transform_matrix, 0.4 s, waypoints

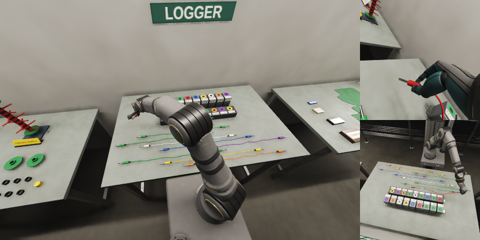R 548 321 1006, 11 15 -98, 89 42 17, 3, tips 13 29 104, 13 51 106, 5 38 53. Base. Camera 16 147 1545, 63 -10 -77, -16 -99 0
matrix: -0.438 0.892 0.112 0.548 0.895 0.421 0.148 0.321 0.085 0.165 -0.983 1.006; gripper: 0.003; thumb: 0.013 0.029 0.104; index: 0.013 0.051 0.106; middle: 0.005 0.038 0.053
base: 0.000 0.000 0.000

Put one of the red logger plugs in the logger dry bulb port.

matrix: -0.603 0.721 0.341 0.573 0.718 0.677 -0.162 0.247 -0.348 0.148 -0.926 1.040; gripper: 0.000; thumb: 0.014 0.037 0.102; index: 0.014 0.042 0.102
